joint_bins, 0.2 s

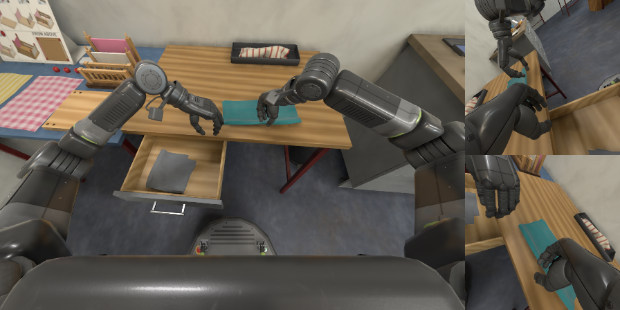R joints 76 44 -67 113 64 -75 36, 487 -117 877, -10 0 -99, 86 50 -9, 16, tips 15 31 124, 21 62 126, 4 63 126, -13 63 122, -27 65 109. L joints 62 38 -51 104 90 -78 -30, 447 78 868, -5 -5 -100, -7 100 -5, 26, tips 15 -26 124, 21 -67 125, 4 -67 125, -12 -68 121, -28 -70 109. Torso joints 221. Base. Head 0 54. Camera 120 -3 1290, 49 0 -87, 0 -100 0

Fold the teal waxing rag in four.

128 128 128 128 128 128 128 44 128 128 128 128 128 128 128 128 128 128 128 128 128 128 128 128 128 128 128 128 128 128 71 128 128 128 128 128 128 128 128 128 128 128 128 128 128 128 128 146 93 130 128 128
